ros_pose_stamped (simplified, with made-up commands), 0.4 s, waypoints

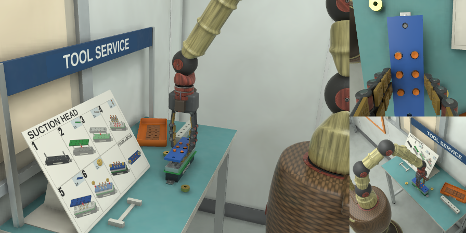R 524 -70 96, -1 0 -100, 99 11 -1, 53. Base. Camera 45 985 605, 41 -85 -34, -90 -44 3
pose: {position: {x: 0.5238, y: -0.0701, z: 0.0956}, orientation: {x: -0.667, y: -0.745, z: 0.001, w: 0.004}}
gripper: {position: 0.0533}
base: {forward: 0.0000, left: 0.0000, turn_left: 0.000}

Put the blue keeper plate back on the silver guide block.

pose: {position: {x: 0.5238, y: -0.0701, z: 0.0876}, orientation: {x: -0.668, y: -0.744, z: 0.001, w: 0.004}}
gripper: {position: 0.0441}
base: {forward: 0.0007, left: -0.0007, turn_left: 0.000}
